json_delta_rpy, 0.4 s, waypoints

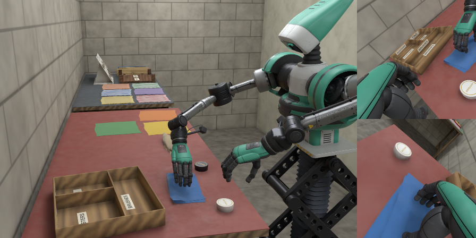R 512 6 37, 0 2 -100, 0 100 2, 65, tips 15 7 124, 21 87 125, 4 87 125, -13 88 122, -28 90 109. L 408 314 185, 11 -21 -97, -93 34 -17, 42, tips 15 -19 124, 21 -75 125, 4 -75 125, -12 -76 122, -28 -78 109. Base. Camera 741 1238 641, -15 -95 -28, -99 16 0

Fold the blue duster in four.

{"right": {"position": {"x": -0.1, "y": -2.1, "z": -20.8}, "grip": 0.67, "thumb": {"thumb_x": -0.2, "thumb_y": -0.1, "thumb_z": 0.0}, "index": {"index_x": -0.1, "index_y": 0.3, "index_z": 0.0}, "middle": {"middle_x": 0.0, "middle_y": 0.2, "middle_z": 0.0}, "ring": {"ring_x": 0.0, "ring_y": 0.2, "ring_z": 0.0}, "little": {"little_x": 0.1, "little_y": 0.1, "little_z": 0.2}}, "left": {"position": {"x": 0.0, "y": 0.0, "z": 0.2}, "grip": 0.44, "thumb": {"thumb_x": 0.1, "thumb_y": 0.2, "thumb_z": 0.0}, "index": {"index_x": 0.0, "index_y": -0.1, "index_z": 0.0}, "middle": {"middle_x": 0.0, "middle_y": -0.1, "middle_z": 0.0}, "little": {"little_x": 0.1, "little_y": -0.2, "little_z": 0.0}}, "base": {"forward": 0.0, "left": 0.1, "turn_left": 0.0}}
